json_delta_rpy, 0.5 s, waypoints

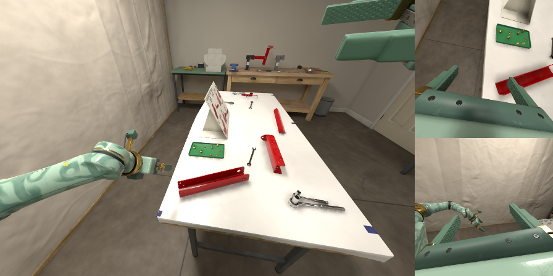R 387 -159 543, 38 92 -7, 89 -34 30, 110. L 543 199 150, 66 -14 -74, -20 -98 1, 110. Base. Head 0 35. Camera 178 0 530, 82 0 -57, 0 -100 0

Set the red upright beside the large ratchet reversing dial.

{"right": {"position": {"x": 97.2, "y": -31.6, "z": 63.4}, "rotation": {"roll": 34.5, "pitch": 0.7, "yaw": 2.9}}, "left": {"position": {"x": 0.4, "y": 0.0, "z": 0.3}}}
